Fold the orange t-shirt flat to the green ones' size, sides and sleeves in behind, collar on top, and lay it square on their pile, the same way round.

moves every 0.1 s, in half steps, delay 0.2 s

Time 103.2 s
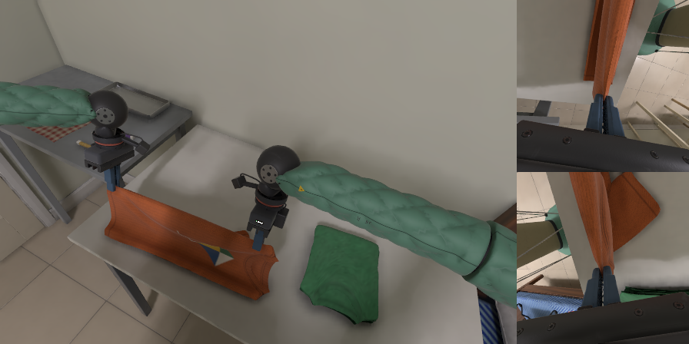C545 R513643329489595471535532588004e618578268 L415643367489595471466469412004e307566335

R512528522485500506500 L510526522485500506500
R512528522483500507500 L510524522483500507500
R511526524483500507500 L513524523483500507500
R510526522483500507500 L512526522483500507500
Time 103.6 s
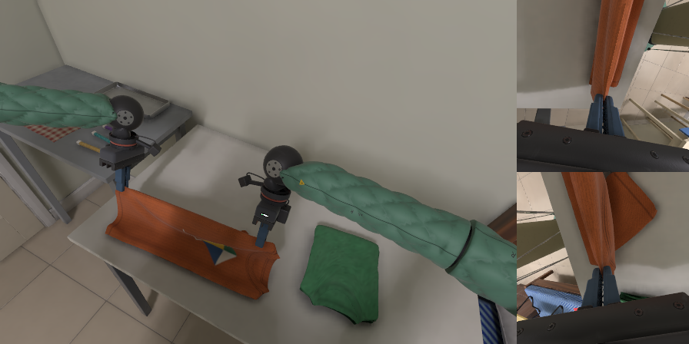C545 R515649335484591461534542584004e616584271 L417649373485591461467458415004e315568341

R510526522483500507500 L510526522483500507500
R512524520483500507500e474528528 L508524521483500507500
R510524520485500506500e472526528 L510522520483500507500e561512535
R510522520485500506500e472526528 L510522520486500508500e561514535
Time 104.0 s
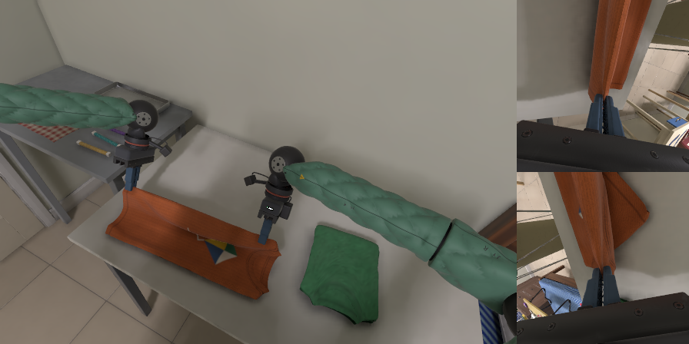C545 R517655340480584449531554578004e613589275 L419655378481584450470446421004e324571348

R510524520487500506500 L510522522488502508500
R510522520489500505500 L510522520489500505500
R510522522492500502500 L510520522492500502500
R510520522494500502500 L510518522494500502500
